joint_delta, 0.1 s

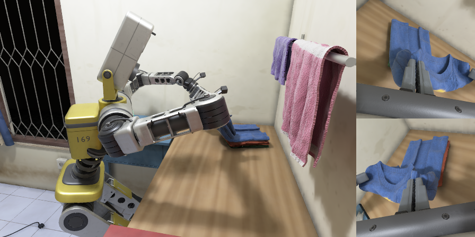R joints 112 24 -101 110 -124 54 93, 514 44 193, 71 43 -56, 32 -90 -28, 3. L joints 105 68 -94 115 -100 44 44, 533 210 193, 71 -42 -57, -31 -91 28, 4. Torso joints 248. Base. Camera 69 -918 563, 22 91 -36, 97 -24 1

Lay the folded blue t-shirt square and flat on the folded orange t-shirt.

R484508502551460522544499 L485541499549489490504498 B500500500
